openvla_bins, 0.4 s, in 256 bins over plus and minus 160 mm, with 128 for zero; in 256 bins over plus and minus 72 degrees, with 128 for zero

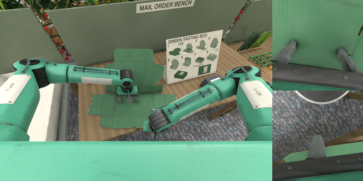R 93 227 623, 0 51 86, -100 1 0, 0. L -50 63 715, 0 60 80, -100 1 -1, 100. Base. Head 0 55. Camera 638, 0 -57 -82

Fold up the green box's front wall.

128 113 121 130 128 128 0 128 129 128 128 128 128 231 128 128 128 128 128
